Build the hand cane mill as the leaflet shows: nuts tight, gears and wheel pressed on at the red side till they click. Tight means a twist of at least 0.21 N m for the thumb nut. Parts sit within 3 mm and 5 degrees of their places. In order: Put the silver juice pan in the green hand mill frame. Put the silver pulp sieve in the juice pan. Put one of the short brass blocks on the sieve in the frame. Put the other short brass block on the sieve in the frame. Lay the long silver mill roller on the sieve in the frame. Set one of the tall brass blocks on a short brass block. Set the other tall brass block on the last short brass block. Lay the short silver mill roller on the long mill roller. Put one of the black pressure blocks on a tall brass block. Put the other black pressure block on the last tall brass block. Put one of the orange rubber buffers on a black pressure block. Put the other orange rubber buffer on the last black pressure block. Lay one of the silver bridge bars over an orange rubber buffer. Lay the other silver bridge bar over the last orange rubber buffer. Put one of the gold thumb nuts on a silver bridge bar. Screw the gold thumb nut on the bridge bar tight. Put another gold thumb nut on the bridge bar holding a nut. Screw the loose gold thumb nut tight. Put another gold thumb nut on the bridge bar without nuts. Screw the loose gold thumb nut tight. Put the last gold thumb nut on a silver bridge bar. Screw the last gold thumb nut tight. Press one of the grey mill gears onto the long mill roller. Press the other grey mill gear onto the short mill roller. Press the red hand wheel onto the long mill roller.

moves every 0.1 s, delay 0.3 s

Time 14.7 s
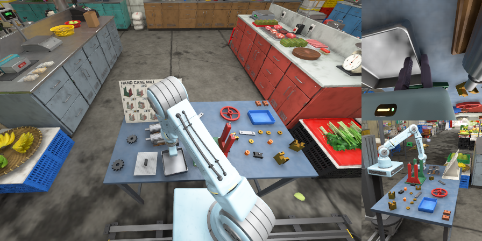C549 R487692354499600500480500598020e491564327 E500549

hold
hold
hold
hold
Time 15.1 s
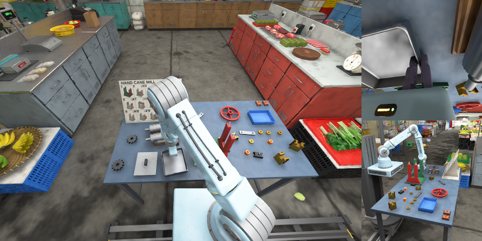C549 R487692354499600500480500598003e491564327 E500549

R500499500
R500491500
R500482500
R500479500
R500481500
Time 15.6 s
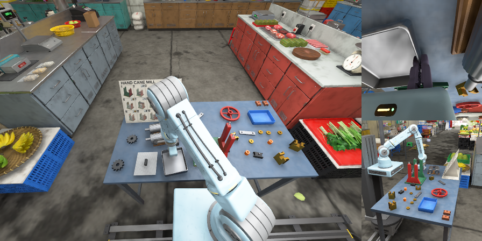C549 R487692354499600500480500598002e491564327 E500549

R500486500
R500491499
hold
hold
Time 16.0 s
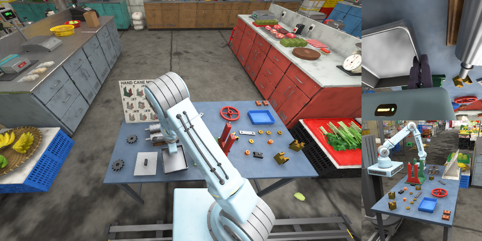C549 R486684354499600500480499598002e491558322 E500549

hold
R500485500
R500469500
R500456499
R500451500
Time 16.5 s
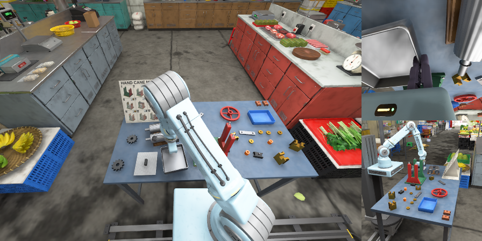C549 R487682354499600500480499598002e491556321 E500549

R500448500
R500447500
R500447500
R503448501
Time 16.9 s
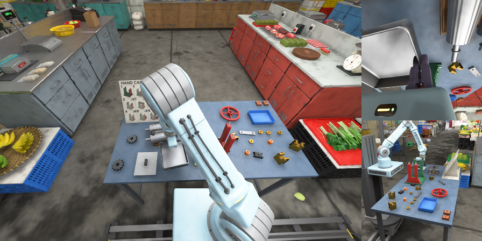C549 R487666354499600500480500598002e494546310 E500549

R515449505500502499500
R530453511499504500500
R543462515499505500500
R552472518500505500500
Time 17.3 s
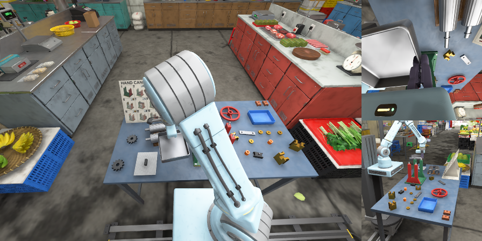C549 R487643354499600500480500598002e501534297 E500549

R557480519500505500500
R559485520499505500500e518497510
R560490520499505499500
R559497520500505499500
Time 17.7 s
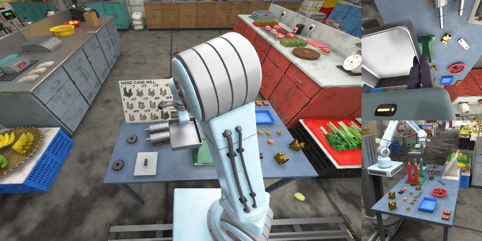C549 R504626360499600500486500599002e513527293 E500549

R554512518500505500500
R545528515500504500500
R525541509
R509549503500501499500
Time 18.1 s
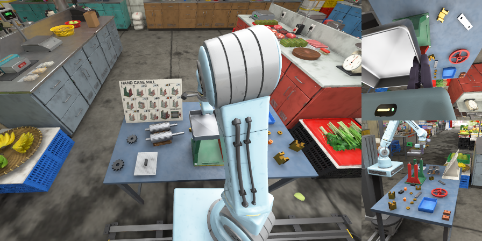C549 R530622368500600500493500600002e521527299 E500549

R501552500
R499553499
R499553499
R499552499
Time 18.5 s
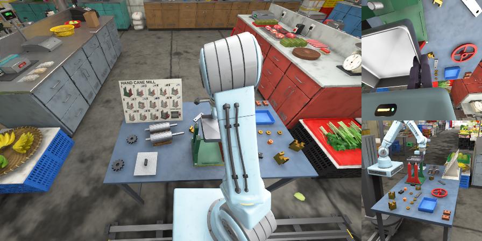C549 R543638372500600501497499600002e522534313 E500549

R499552499
R499550499
R499544499
R499536499
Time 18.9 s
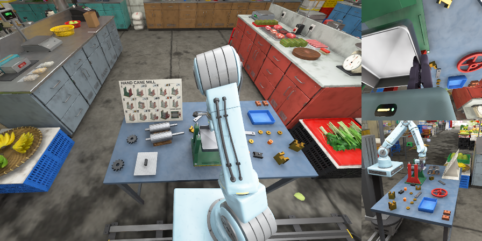C549 R543661372500600501498499600002e522545327 E500549

R499523499
R499513500
R499505500
R500502500
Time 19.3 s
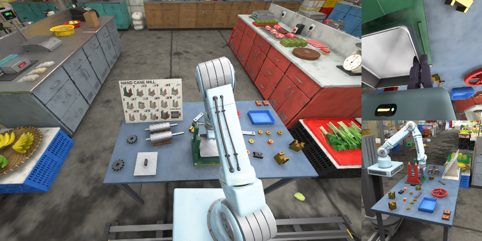C549 R543680372500600501497499600002e525556339 E500549

R500500500499500500500
hold
hold
hold
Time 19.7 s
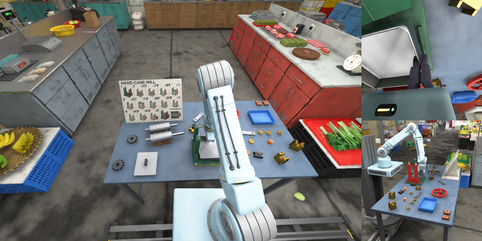C549 R543684372500600501498499600002e526559341 E500549

R500505499
R500510499499500501500
R501511500
R500508500
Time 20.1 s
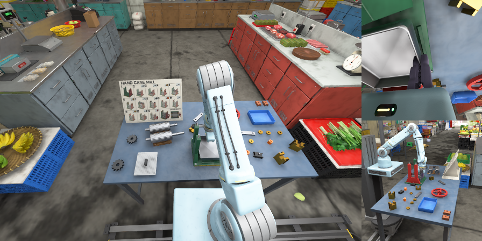C549 R542684372500600500498500600002e526559341 E500549

R500504499
hold
hold
hold
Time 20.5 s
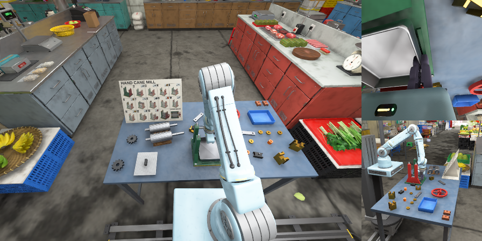C549 R542688372499600500497500600002e528562344 E500549

R500501500501500500514
R500501500501500500505
hold
hold
